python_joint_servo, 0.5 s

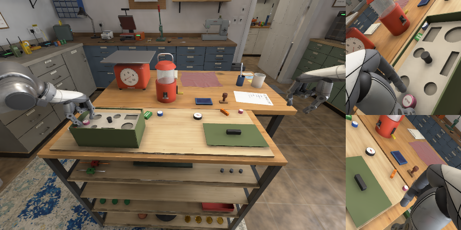R joints 83 101 -66 120 104 -57 13, 564 -392 1043, 0 0 -100, 88 48 0, 19, tips 15 26 134, 17 76 136, 7 47 80, -11 43 71. L joints 39 90 -29 125 85 -57 19, 576 370 949, 3 0 -100, -87 50 -3, 17, tips 15 -27 134, 16 -74 135, 7 -47 73, -11 -45 66. Torso joints 581. Base. Head 3 36. Camera 141 4 1301, 81 4 -59, 5 -100 0
right.servo_j([1.441, 1.770, -1.160, 2.102, 1.816, -0.998, 0.218])
right.gripper.move(0.019)
right.move_thumb(0.015, 0.026, 0.134)
right.move_index(0.017, 0.076, 0.136)
right.move_middle(0.007, 0.047, 0.080)
right.move_ring(-0.011, 0.043, 0.071)
left.servo_j([0.679, 1.575, -0.508, 2.176, 1.484, -1.002, 0.329])
left.gripper.move(0.017)
left.move_thumb(0.015, -0.027, 0.134)
left.move_index(0.016, -0.074, 0.135)
left.move_middle(0.007, -0.047, 0.073)
left.move_ring(-0.011, -0.045, 0.066)
torso.move(0.581)
base.move(0.000, 0.000, 0.000)
head.move(0.046, 0.629)

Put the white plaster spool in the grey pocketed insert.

right.servo_j([1.442, 1.768, -1.159, 2.101, 1.815, -0.998, 0.219])
right.move_index(0.017, 0.075, 0.136)
left.servo_j([0.751, 1.572, -0.452, 1.945, 1.762, -1.124, -0.041])
left.gripper.move(0.026)
left.move_thumb(0.014, -0.021, 0.134)
left.move_index(0.016, -0.081, 0.135)
left.move_middle(0.007, -0.047, 0.081)
left.move_ring(-0.011, -0.043, 0.071)
